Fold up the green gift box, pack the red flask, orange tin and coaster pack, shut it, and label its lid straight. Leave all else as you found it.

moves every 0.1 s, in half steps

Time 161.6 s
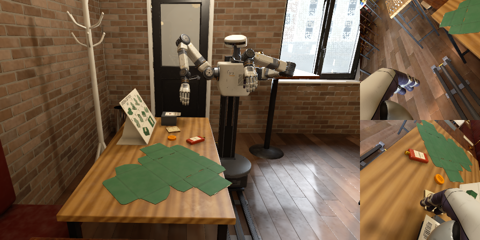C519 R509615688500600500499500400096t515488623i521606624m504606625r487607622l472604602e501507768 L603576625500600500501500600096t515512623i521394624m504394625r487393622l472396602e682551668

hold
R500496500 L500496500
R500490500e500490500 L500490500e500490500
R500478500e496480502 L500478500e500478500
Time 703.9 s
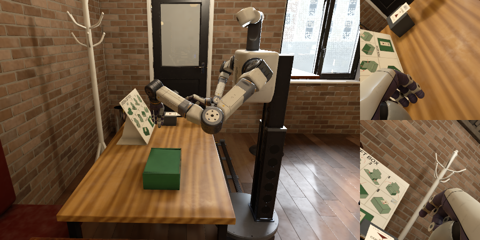C519 R508619678416554503446416502039t515510625i515585626m506544574r490541566l479539560e588557729 L471609548500599486498486401050t515486624i521421625m504421625r488420622l473418609e533585492

R501514496499500504500t500503500i500496500
R501514496501498506500t500503500i500495500
R501516496501498506500t500508500i500495500
R502516497t500503500i500495500
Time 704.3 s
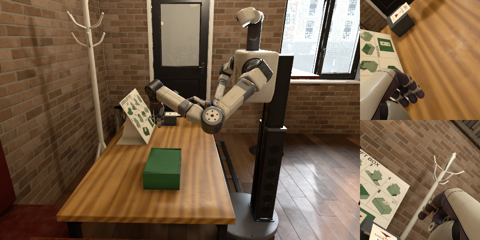C519 R508622677414551503449414502031t515515625i515579626m506544574r490541566l479539560e588562728 L471609548500599486498486401050t515486624i521421625m504421625r488420622l473418609e533585492

R501516496499500504500t500503500i500495500
R502516494501500506500t500503500i500495500
R501514496501498506500t500504500i500494500
R501514496499498504500t500504500i500494500
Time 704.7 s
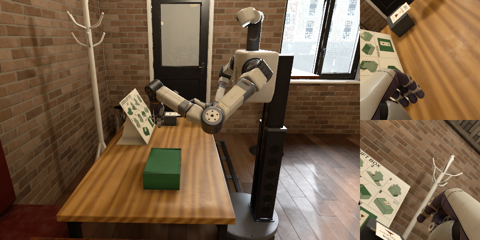C519 R509625676412548502452412501024t515519625i515573626m506544574r490541566l479539560e587566727 L471609548500599486498486401050t515486624i521421625m504421625r488420622l473418609e533585492

R498520496499500504500t500504500i500494500
R482540497500500503500t500504500
R464556501t500505500
R460540500t500503499i500496499
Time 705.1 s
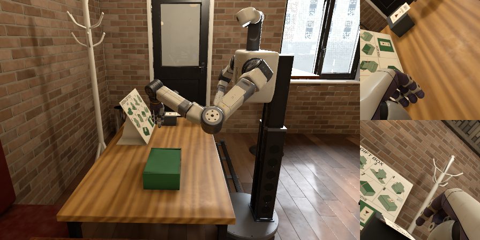C519 R505633675411546502454411501016t515524625i515567626m506544574r490541566l479539560e585573724 L471609548500599486498486401050t515486624i521421625m504421625r488420622l473418609e533585492

R467514501500500500500t500502500i499500500
R473502500
R474500501
R474498501
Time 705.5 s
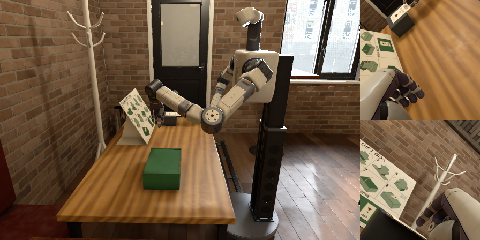C519 R499635675411545502455411501014t515526625i515567626m506544574r490541566l479539560e583576723 L471609548500599486498486401050t515486624i521421625m504421625r488420622l473418609e533585492

R474500501
R483500500
hold
hold
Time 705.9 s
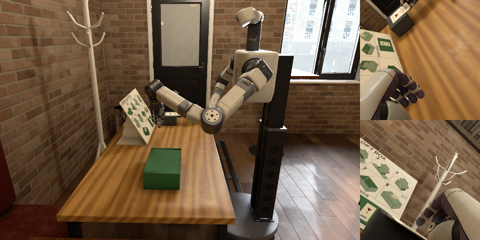C519 R495635675411546502454411501014t516526625i515567626m506544574r490541566l479539560e582577722 L471609548500599486498486401050t515486624i521421625m504421625r488420622l473418609e533585492

Rt500505500i501493500
hold
Rt500505500i501493500
Rt499505500i500493500
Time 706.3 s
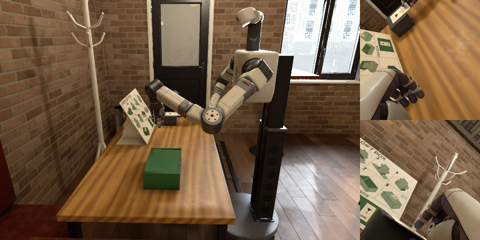C519 R495635675411546502454411501006t516531625i516561626m506544574r490541566l479539560e582577722 L471609548500599486498486401050t515486624i521421625m504421625r488420622l473418609e533585492

Rt499505500i500494500
Rt500505500i501493500
Rt500505500i501494499
Rt500505500
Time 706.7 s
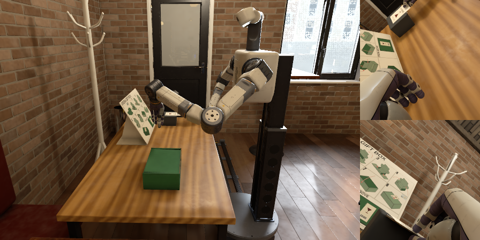C519 R495634675411546502454411501000t515536625i516554626m506544574r490541566l479539560e582577722 L471609548500599486498486401050t515486624i521421625m504421625r488420622l473418609e533585492

Rt500505500i500498499
Rt500503499i500495499
Rt501507497i502490497m500500498r500500498l500500499
Rt501510496i502485495m500500497r500500497l500500497
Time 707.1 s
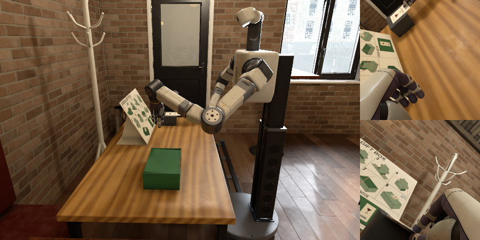C519 R495634675411545502455411501000t515539625i516554626m506544574r490541566l479539559e582577722 L471609548500599486498486401050t515486624i521421625m504421625r488420622l473418609e533585492

Rm500500497l501500497
Rm500500497r500500497
Ri502487495m500500497r500500497l501501498
Rm500500497l500500498
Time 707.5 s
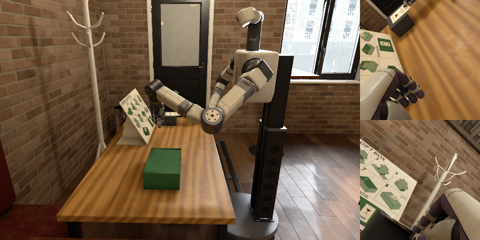C519 R495634675411545502455411501000t515539624i516552626m506544570r490540562l479540556e582577722 L471609548500599486498486401050t515486624i521421625m504421625r488420622l473418609e533585492

Rm500500497r500500497l500500498
Rm500500497l500500498
Rm500500497r500500497l500501498
hold
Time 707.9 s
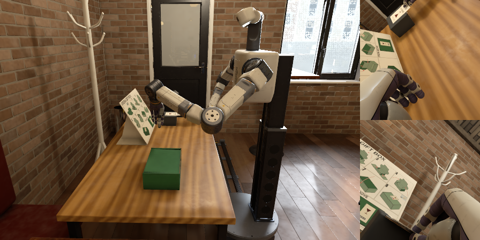C519 R495634675411545502455411501000t515539624i516552626m506544566r491540559l479540553e582577722 L471609548500599486498486401050t515486624i521421625m504421625r488420622l473418609e533585492

R500504500m500500497r499501498l500501498
hold
hold
Rm500501499r500501499l500501499
hold
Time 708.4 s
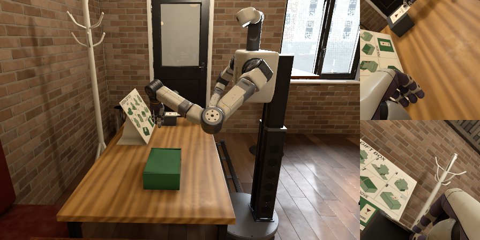C519 R495634675411545502455411501000t515539624i516552626m506544563r490542557l478542551e582577722 L471609548500599486498486401050t515486624i521421625m504421625r488420622l473418609e533585492

hold
R513498500r500502499
R526492499
R538490499
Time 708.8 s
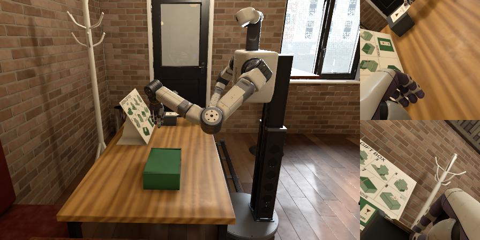C519 R497633675411546502454411501000t515540624i516552626m506545563r490543556l478542551e583576723 L470610548500599486498486401050t515486624i521421625m504421625r488420622l473418609e533585492

R543484499
R533480499
R526480499
R524480501
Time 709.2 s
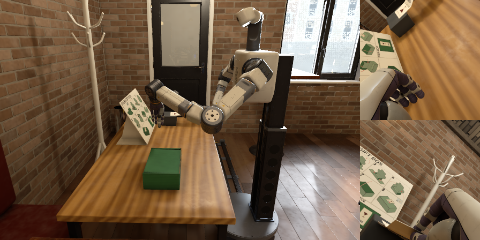C519 R505629675411546502454411501000t515541624i517551625m506545563r490543556l478542551e586572725 L471609548500599486498486401050t515486624i521421625m504421625r488420622l473418609e533585492

R528476499
R536460499501500506500
R540442500500500510500
R540432500499500512500
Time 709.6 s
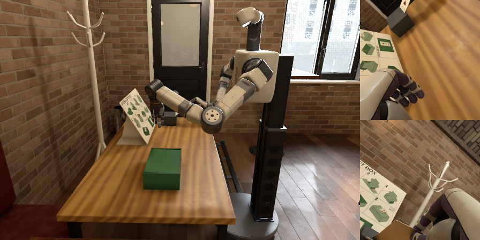C519 R512619675409542502458409501000t515540624i517551625m506545563r490543556l478542551e588565727 L471609548500599486498486401050t515486624i521421625m504421625r488420622l473418609e533585492

R538432499499500512500
R538432499500500513500
R536434499502500511500
R523458499
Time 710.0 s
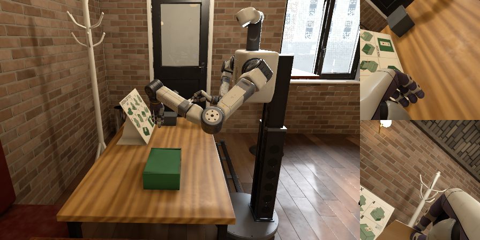C519 R520605675406535502465406501000t515540624i517551625m506545563r490543556l478542551e591556730 L471609548500599486498486401050t515486624i521421625m504421625r488420622l473418609e533585492

hold
R500500500499500502500
hold
B500501500
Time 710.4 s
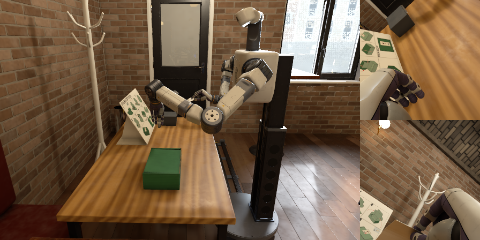C519 R520605675406534502466406501000t515540624i517551625m506545563r490543556l478542551e591554730 L471609548500599486498486401050t515486624i521421625m504421625r488420622l473418609e533585492

B500506500
B500515500
B500526500
B500536500
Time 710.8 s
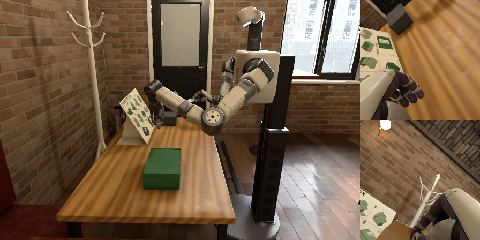C519 R520605668406534502466406501000t515540624i517551625m506545563r490543556l478542551e591555724 L471609541500599485498485401050t515486624i521421625m504421625r488420622l473418609e533585486

B500545500
B500552500
B500558500
B500563500
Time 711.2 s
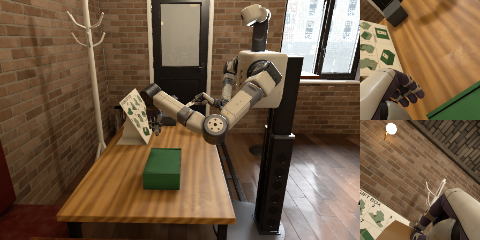C519 R520605644406534502466406501000t515540624i517551625m506545563r490543556l478542551e591555703 L471609517500599486498486401050t515486624i521421625m504421625r488420622l473418609e532585465

B500567500
B500568500
B500567500
B500566500
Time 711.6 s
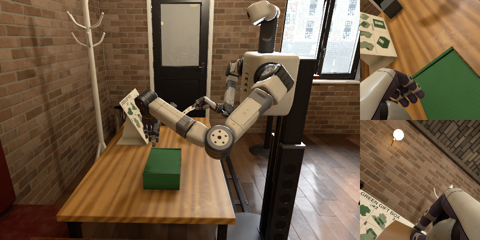C519 R519605614406534502466406501000t515540624i517551625m506545563r490543556l478542551e591555673 L470609487500599486498486401050t515486624i521421625m504421625r488420622l473418609e532585436

B500562500
B500557500
B500550500
B500541500
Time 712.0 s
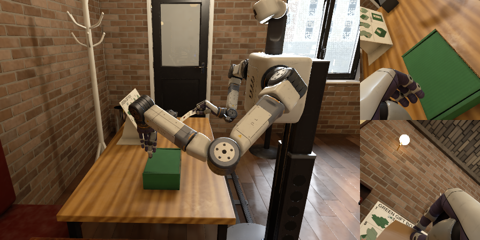C519 R519604590406534502466406501000t515540624i517551625m506545563r490543556l478542551e590555649 L470609463500599486498486401050t515486624i521421625m504421625r488420622l473418609e532585411

B500532500
B500522500
B500512500
hold
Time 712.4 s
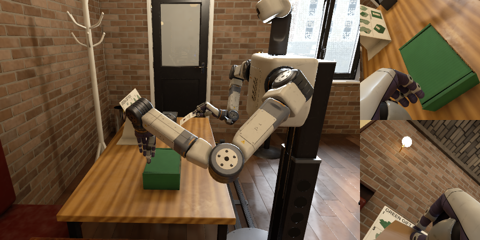C519 R519604582406534502466406501000t515540624i517551625m506545563r490543556l478542551e590555638 L470609455500599486498486401050t515486624i521421625m504421625r488420622l473418609e531585400

R499502504
hold
hold
hold
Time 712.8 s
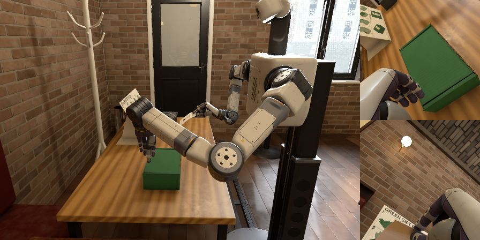C519 R519605583406534502466406501000t515540624i517551625m506545563r490543556l478542551e590555638 L470609456500599486498486401050t515486624i521421625m504421625r488420622l473418609e531585400

hold
hold
hold
R482502464 L496500529
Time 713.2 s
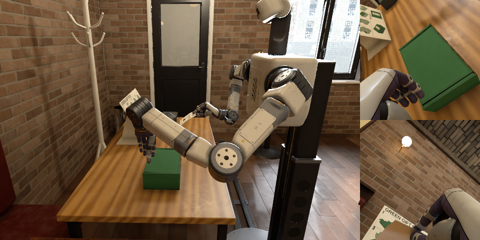C519 R519605582406534502466406501000t515540624i517551625m506545563r490543556l478542551e590555638 L470609456500599486498486401050t515486624i521421625m504421625r488420622l473418609e531585400

R465504427 L491498556
R454506411 L489498572
R454506414 L490500564
R457504413 L495500541
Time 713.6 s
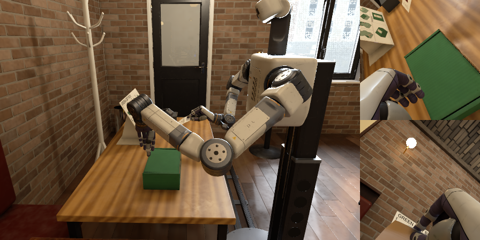C519 R509606564406534502466406501000t515540624i517551625m506545563r490543556l478542551e586571633 L468609470500599486498486401050t515486624i521421625m504421625r488420622l473418609e527585408

R458504409
R458504409e461580449
R458504409e457576443
R464506411e461572439
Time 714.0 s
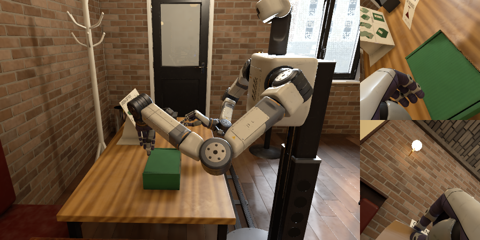C519 R501607545406534503466406501000t515540624i517551625m506545563r490543556l478542551e579589622 L468609470500599486498486401050t515486624i521421625m504421625r488420622l473418609e526585410

R472506410500498500500e466570432
R480506406e468566426
R485506402e469562420
R488506402t502508497e472556417 L500500500
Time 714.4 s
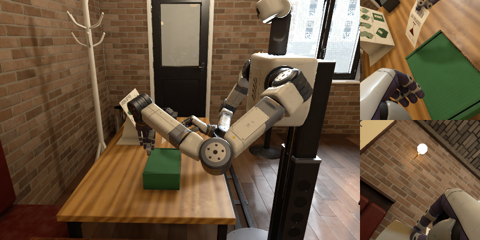C519 R496608524406534502466406501000t515540624i517551625m506545563r490543556l478542551e572604606 L468609470500599486498486401050t515486624i521421625m504421625r488420622l473418609e526585410

R488506402e471550414
R487506403e473544413
R487508410e476536415
R485528429
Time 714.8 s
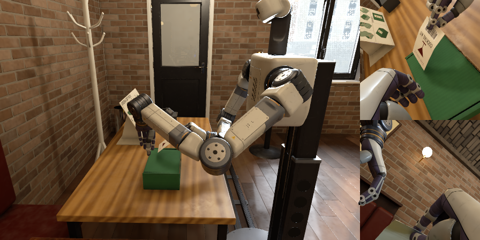C519 R494610505406534502466406501000t515540624i517551625m506545563r490543556l478542551e566613587 L468609470500599486498486401050t515486624i521421625m504421625r488420622l473418609e526585410

R484550454
R487560478
R492558494
R497552500
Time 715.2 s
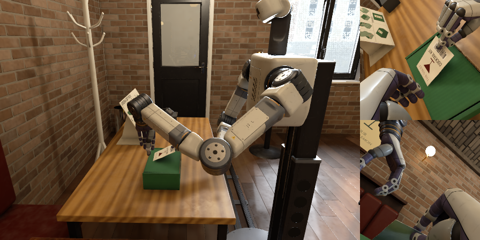C519 R491622500406534502466406501000t515540624i517551625m506545563r490543556l478542551e565616580 L468609470500599486498486401050t515486624i521421625m504421625r488420622l473418609e526585410

R502544501
R500526500
R500510500
hold
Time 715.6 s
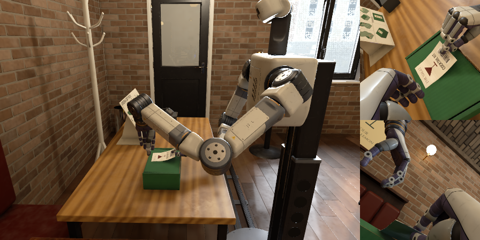C519 R491627500406534502466406501000t515540624i517551625m506545563r490543556l478542551e566617578 L468609470500599486498486401050t515486624i521421625m504421625r488420622l473418609e526585410

hold
L504522535
L508546570
L510558587
